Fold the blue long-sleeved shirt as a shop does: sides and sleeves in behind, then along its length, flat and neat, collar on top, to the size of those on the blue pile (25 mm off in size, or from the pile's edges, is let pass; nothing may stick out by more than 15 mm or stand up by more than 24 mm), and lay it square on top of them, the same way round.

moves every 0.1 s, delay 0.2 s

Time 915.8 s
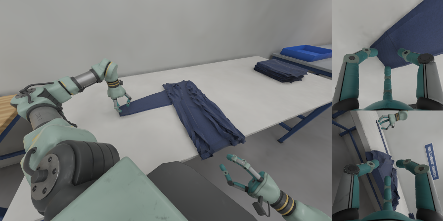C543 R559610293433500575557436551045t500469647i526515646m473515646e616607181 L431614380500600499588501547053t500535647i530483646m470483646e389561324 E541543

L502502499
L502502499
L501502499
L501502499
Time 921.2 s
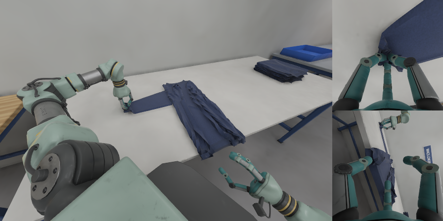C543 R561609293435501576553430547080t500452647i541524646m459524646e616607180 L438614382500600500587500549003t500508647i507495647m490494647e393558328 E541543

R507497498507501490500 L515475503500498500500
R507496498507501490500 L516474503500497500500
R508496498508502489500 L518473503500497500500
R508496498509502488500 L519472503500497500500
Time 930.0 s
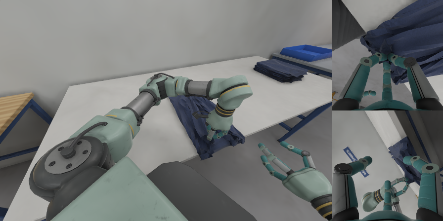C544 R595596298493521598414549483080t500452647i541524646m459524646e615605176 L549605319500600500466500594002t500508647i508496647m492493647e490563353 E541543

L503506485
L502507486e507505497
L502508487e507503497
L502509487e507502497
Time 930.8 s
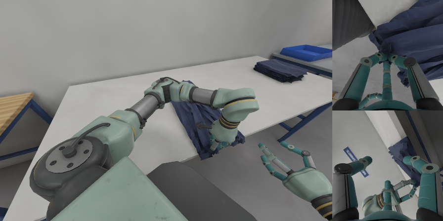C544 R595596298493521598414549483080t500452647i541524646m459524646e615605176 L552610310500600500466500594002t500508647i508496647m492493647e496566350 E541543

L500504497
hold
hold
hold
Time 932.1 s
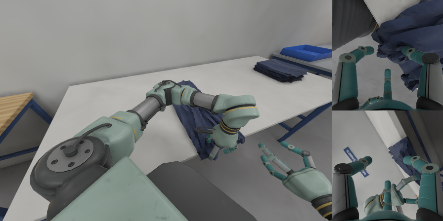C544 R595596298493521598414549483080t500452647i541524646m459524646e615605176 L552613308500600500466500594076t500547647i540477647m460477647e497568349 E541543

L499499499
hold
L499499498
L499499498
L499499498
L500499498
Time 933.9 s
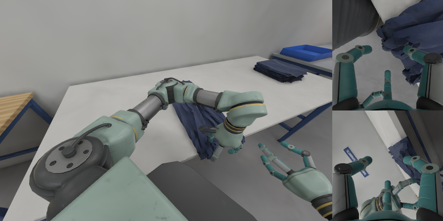C544 R595596298493521598414549483080t500452647i541524646m459524646e615605176 L553608306500600500466500594081t500548646i542476647m458476646e500565349 E541543

L501475494
L500476495
L500479496
L500483496
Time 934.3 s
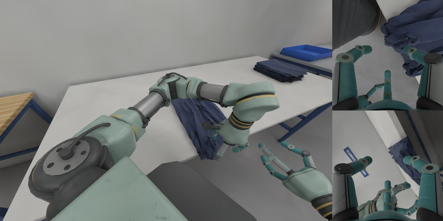C544 R595596298493521598414549483080t500452647i541524646m459524646e615605176 L554600304500600500466500594081t500548646i542476647m458476646e502560348 E541543

L500487497
L500490498
L499493499
hold
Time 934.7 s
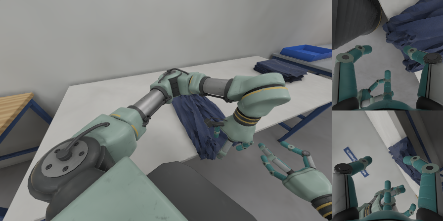C544 R595596298493521598414549483080t500452647i541524646m459524646e615605176 L554595303500600500466500594081t500548646i542476647m458476646e504555347 E541543

hold
hold
hold
B499496504
B498490512
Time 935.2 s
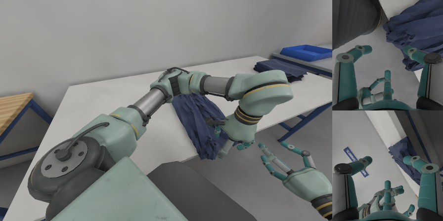C544 R595596298493521598414549483080t500452647i541524646m459524646e615605176 L554594302500600500466500594081t500548646i542476647m458476646e504554347 E541543

B497482521
B497474529
B496466537
B495459545
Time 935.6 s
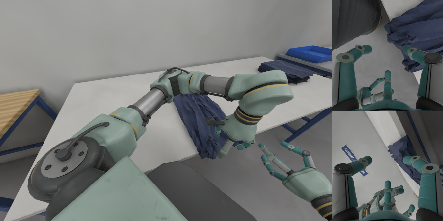C543 R597601301491521597415549481080t500452647i541524646m459524646e619610179 L557599305500600500464500593081t500548646i542476647m458476646e506559349 E541543

B494453552
B494448559
B494443564
B494438569
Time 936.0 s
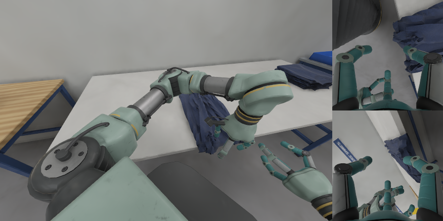C543 R597599299492521597415549482080t500452647i541524646m459524646e617607176 L557596303500600500465500594081t500548646i542476647m458476646e507557349 E541543

B494434573
B494431577
B493429579
B493428580
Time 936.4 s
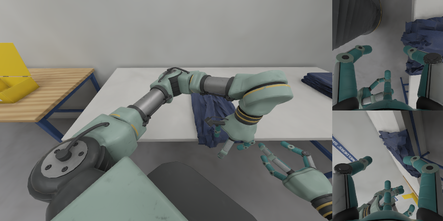C544 R597599298490521597415549480080t500452647i541524646m459524646e617607175 L556596301500600500463500593081t500548646i542476647m458476646e506557346 E541543

B494428580
B494429579
B494431577
B494433575
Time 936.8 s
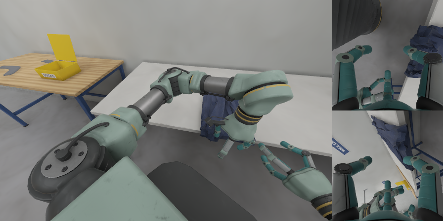C543 R597597298490521597415549480080t500452647i541524646m459524646e618606176 L557595301500600500463500593081t500548646i542476647m458476646e506555347 E541543

L498499500 B494436571
B494441567
B494446561
B494451555
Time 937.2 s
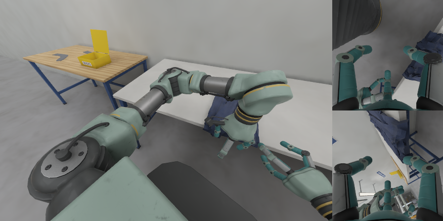C543 R600595300489521597415549480080t500452647i541524646m459524646e621604178 L559593303500600500463500593081t500548646i542476647m458476646e508553349 E541543

B495457548
B495464541
B496471533
B497478524
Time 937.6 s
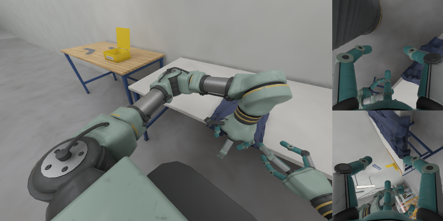C543 R595595295491521597415549482080t500452647i541524646m459524646e615604173 L555593299500600500465500594081t500548646i542476647m458476646e504553344 E541543

B498486515
B499494507
hold
hold
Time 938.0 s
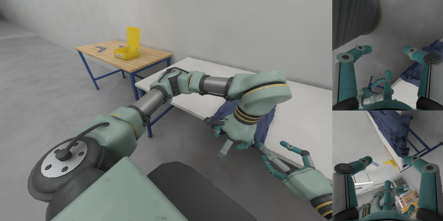C543 R596596301492521598414549483080t500452647i541524646m459524646e616605180 L555594305500600500466500594081t500548646i542476647m458476646e504555351 E541543

hold
hold
E499500
E484497
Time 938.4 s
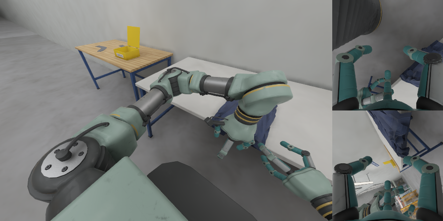C543 R596596302491521597415549482080t500452647i541524646m459524646e618604180 L556593306500600500465500594081t500548646i542476647m458476646e505554350 E541543

E456492
E421485
L498499500 E392480
E379478
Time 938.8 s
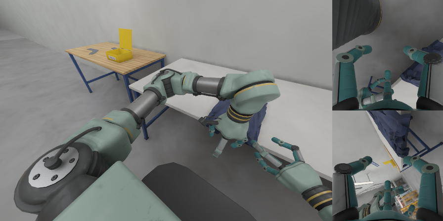C542 R592597306487521597416549478080t500452647i541524646m459524646e619605185 L551594308500600500461500592081t500548646i542476647m458476646e499555350 E535542

E385479
E410484
hold
hold
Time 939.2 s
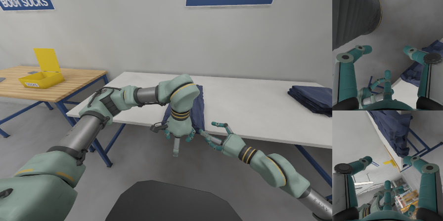C538 R545599336445521581434549443080t500452647i541524646m459524646e623608239 L507597319500600500424500565081t500548646i542476647m458476646e441557333 E508537

hold
hold
hold
hold
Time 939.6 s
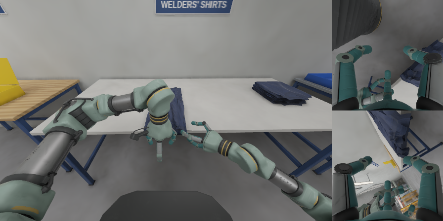C536 R528594342431521569446549431080t500452647i541524646m459524646e623603263 L494592319500600500413500549081t500548646i542476647m458476646e427553320 E500536

hold
L498499500501501499500
L496499501502502499500
R499499499 L494499502504504498500
R499500499e496506498 L491499503505506498500
R499501499501500501500e495509496 L488499505507508497500
R500502499e494511495 L485499506509510496500
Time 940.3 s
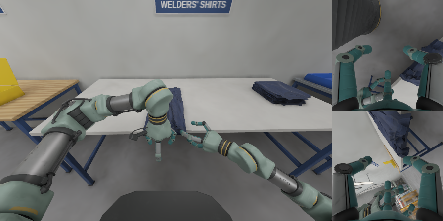C536 R527594342431521569446549431080t500452647i541524646m459524646e623603263 L493592319501600502414500550081t500548646i542476647m458476646e425553320 E500536

R500503499 L483499508511512495500
R500503500501500501500 L482499508512514494500
R501504500502501501500 L481499509513515494500
R501504500e495509493 L480500510514516493500
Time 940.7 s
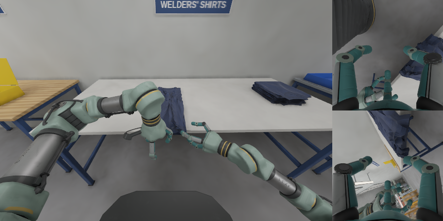C536 R527595342430520569446549431080t500452647i541524646m459524646e621606262 L489592322506599511419498559081t500548646i542476647m458476646e419553318 E500536

R501505500501501501500e494511493 L480500510515516493500
R501505500501500501500e493511493 L480501510515516493500
R501505500501500501500e495509494 L481501510515516494500
R501506500501500501500e497506494 L482501510514516494500
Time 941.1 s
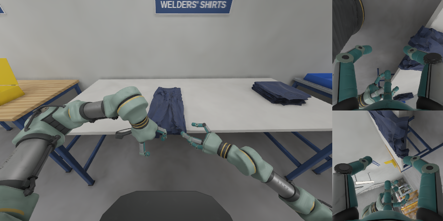C536 R528597343431518570445549433080t500452647i541524646m459524646e620608259 L483592326516596524431494572081t500548646i542476647m458476646e407555313 E500536

R501506501502501501500e498504495 L483501510514516494500
R501507501e498504495 L483502510514516493500
R501507500501501501500e497506495 L484502509514516493500
R502506500501500501500e496507494 L484502509515516493500
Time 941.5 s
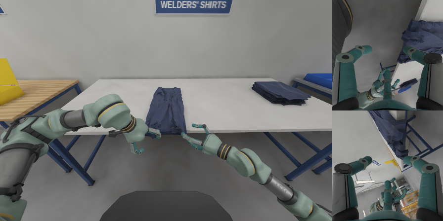C536 R529599343430516570444550433080t500452647i541524646m459524646e619611257 L478593330528589535444485582081t500548646i542476647m458476646e395560306 E500536

R502506500501500502500 L485502509515516493500
R502507501 L486502510515516493500
R502508501502501502500 L488503510514514493500
R502508501 L488503510514512492500
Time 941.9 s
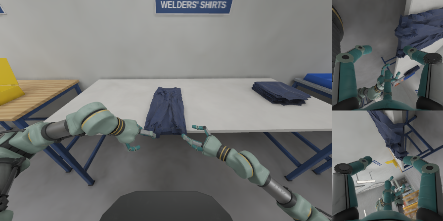C536 R529602344431514571443550434080t500452647i541524646m459524646e618613255 L473594333542580542458475588081t500548646i542476647m458476646e383568295 E500536

R502508500502501502500 L489505509515507490500
R502508501502501502500 L489507508515502487500
R502509501502501502500 L490511508515498485500
R502509501503501502500 L491514508515497484500
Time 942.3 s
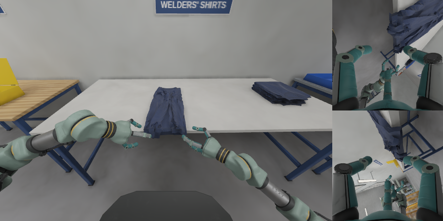C536 R530605344431512571442550435080t500452647i541524646m459524646e617615253 L470595337555569547469464588081t500548646i542476647m458476646e375574284 E500536

R502510501503501502500 L491517508515496485500
R502510501503501502500e494508493 L492520507515496485500
R502511501502501502500e494508494 L492522507515496485500
R503511501502501502500e494507494 L493524507515496485500
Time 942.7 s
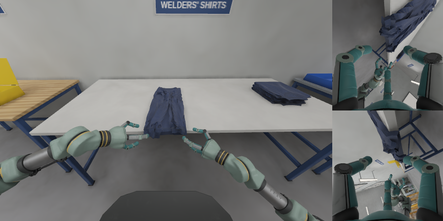C536 R531608345431508572440550438080t500452647i541524646m459524646e617616250 L467599341564550559460456580081t500548646i542476647m458476646e370583271 E500536

R503511501502501502500 L494525506515497485500e512547463
R503511502502501502500 L495526506514497485500e518550464
R502510502502501502500 L495526505513497486500e522548467
R502509501502501502500 L495524505512496488500
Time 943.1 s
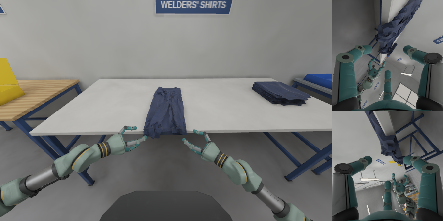C536 R532612346432505573438550439080t500452647i541524646m459524646e615618248 L465606344568528568449451571081t500548646i542476647m458476646e371595259 E500536

R501508501502501502500 L497520505510497490500
R502506500 L497516504509497492500
R501504500501500501500 L499511503506498493500
R501503500 L499508501504498495500
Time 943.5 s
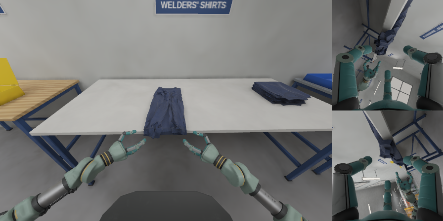C536 R532615347433502574437550441080t500452647i541524646m459524646e615619247 L463614346568509573440450562081t500548646i542476647m458476646e377609250 E500536

hold
hold
L500499499501500500500
hold
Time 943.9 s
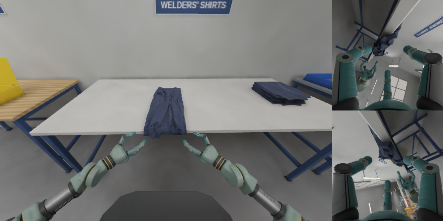C536 R532617347433501574436550441080t500452647i541524646m459524646e615619248 L463617347567500574435450558081t500548646i542476647m458476646e380613247 E500536

hold
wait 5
Rt500491500i507504500m493504500 Lt500508500i507495500m493496500
Rt500483500i514508500m486508500 Lt500517500i514491500m486492500
R500498500t500484500i514508500m486508500 Li514492500m486492500
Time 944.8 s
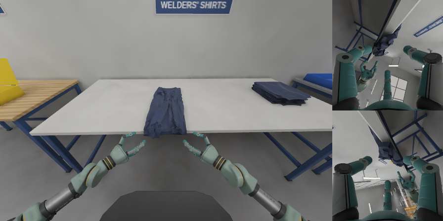C536 R532617347433501574436550441080t500452647i541524646m459524646e615619248 L463617347567500574435450558081t500548646i542476647m458476646e380613247 E500536

L501499500
Lt500503500m496498500
hold
L500498499
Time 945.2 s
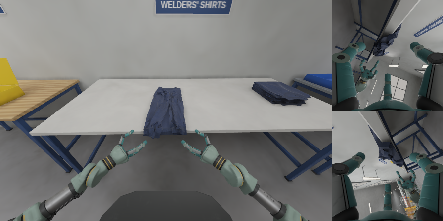C536 R532617347433501574436550441112t500436647i555532647m445532647e615618248 L463617347567500574435450558112t500564646i556468647m444468646e380613247 E500536

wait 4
L501499500
R500498500 L502498500
R499497501 L503498501
R499496503 L503498501
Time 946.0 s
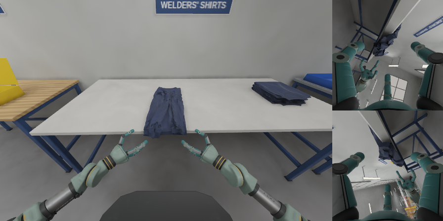C536 R532617347433501574436550441114t500435647i556532647m444533646e615618248 L463617347567500574435450558115t500565646i557468647m443467646e381613247 E500536

R498496503 L503498502500499500500
R498496504 L504498503
R498497504501499500500 L504497503
R498496505 L505497503
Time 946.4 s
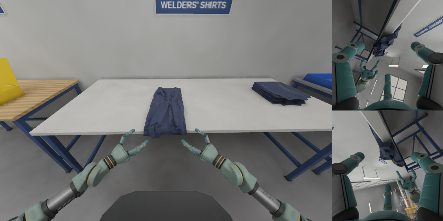C536 R532616348433500574436550441114t500435647i556532647m444533646e615619249 L464617348567500575435450558115t500565646i557468647m443467646e381614248 E500536

R498496505 L505497504e507506504
R498496505 L505497504
R498496505 L505497504500499500500
R498496506 L505497504
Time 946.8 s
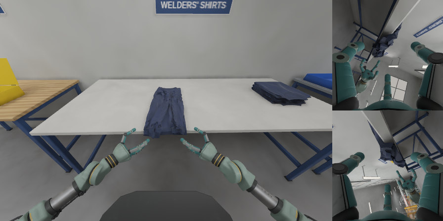C536 R531615350432500573437550441114t500435647i556532647m444533646e615618251 L465616349566500575435450557115t500565646i557468647m443467646e383616249 E500536

R497496506 L505498505
R497496507500499500500 L505498506
R497496507 L505498506
R497496507 L505498506500499500500
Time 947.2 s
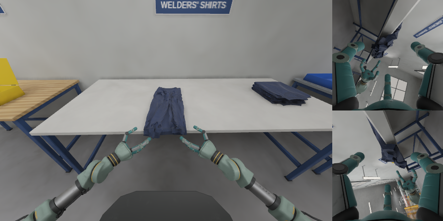C536 R531614352432500573437551441114t500435647i556532647m444533646e614618253 L467616351566500576434450557115t500565646i557468647m443467646e386618250 E500536

R497497506 L505498506
R497497506 L504497506
R497497507 L505497507
R497498508 L505498507
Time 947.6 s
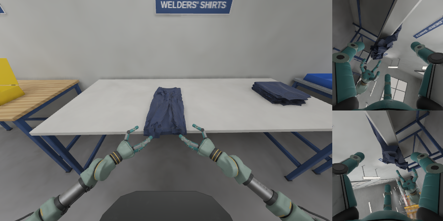C536 R530614355431500573437550441114t500435647i556532647m444533646e614617256 L468616353565500576434450556115t500565646i557468647m443467646e388620252 E500536

R496498509 L505499508
R496497510 L505499509
R496497510 L505498511
R496497510 L505498511
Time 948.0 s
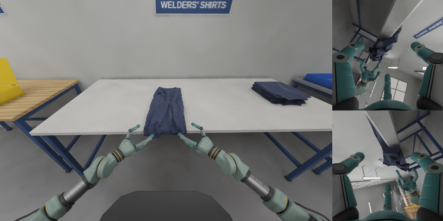C536 R529613357431500573437550441114t500435647i556532647m444533646e612617259 L470616356565500576434450556115t500565646i557468647m443467646e390621254 E500536

R496498510 L505498511
R496498510 L504498511
R496498510 L504499511
R496498509 L504498511
